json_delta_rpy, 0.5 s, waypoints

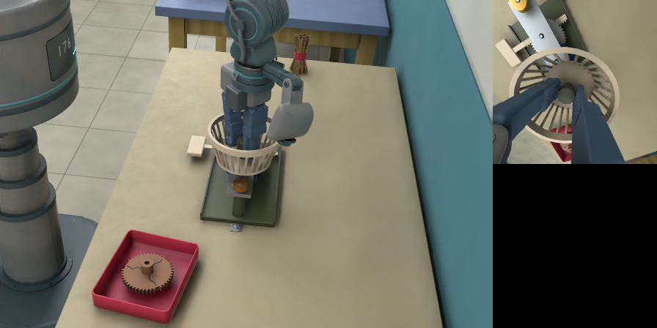R 584 -266 116, 1 0 -100, 72 -69 1, 25. Camera 656 -1173 771, -7 80 -60, 99 12 5

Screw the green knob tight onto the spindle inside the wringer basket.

{"arm": {"position": {"x": -5.7, "y": -3.1, "z": 0.5}, "rotation": {"roll": 0.3, "pitch": 0.7, "yaw": -31.0}, "grip": 0.00}}
